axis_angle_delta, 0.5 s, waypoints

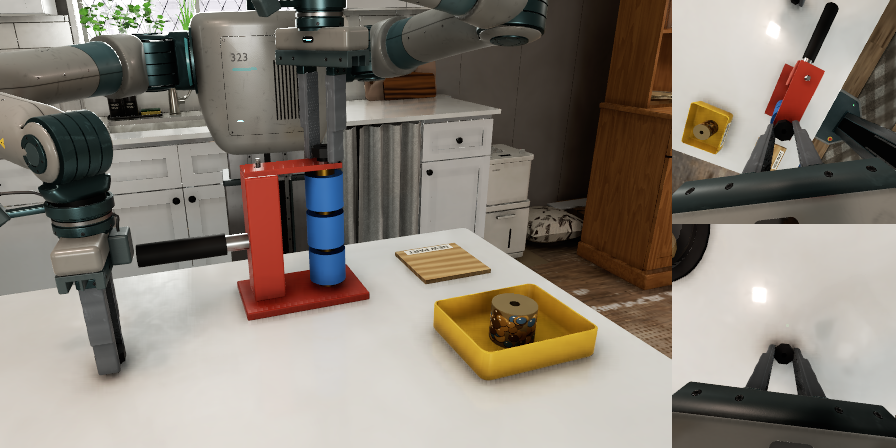R 689 -266 17, 0 0 -100, -100 -4 0, 32. L 559 34 221, 0 0 -100, -79 -61 0, 32. Base. Camera 1287 -101 388, -92 19 -35, 21 98 -2

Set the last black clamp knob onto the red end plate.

right position: 0.0 0.0 0.0; rotation: -0.52 -0.81 0.29 0.1; gripper: 2.2
left position: -0.1 0.0 0.0; rotation: 0.12 -0.10 -0.99 3.1; gripper: 4.5
base: 0.0 0.0 0.0
